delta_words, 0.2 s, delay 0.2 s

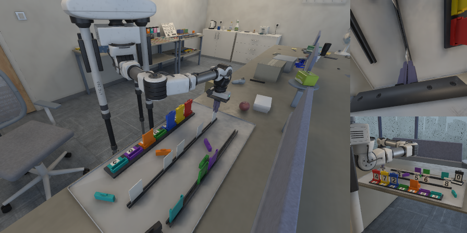R 239 474 769, -1 100 0, -79 -1 61, 1. Base. Camera 567, 1 56 83, 100 -2 0

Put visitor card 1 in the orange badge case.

R left 26 up 45 near 15 tipaway 0 close 1 B500500500
